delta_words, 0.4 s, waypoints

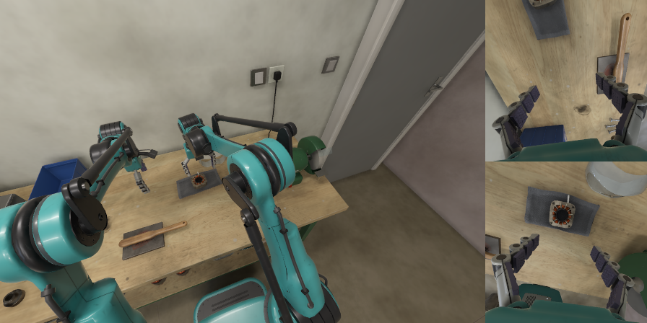R -184 684 539, 0 100 1, 91 0 41, 102. L -402 662 465, 0 100 0, 40 -1 -92, 110. Camera 837, 0 76 65, 100 0 0

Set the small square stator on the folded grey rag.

R right 7 up 10 near 5 tipaway 0 L right 0 tipaway 0
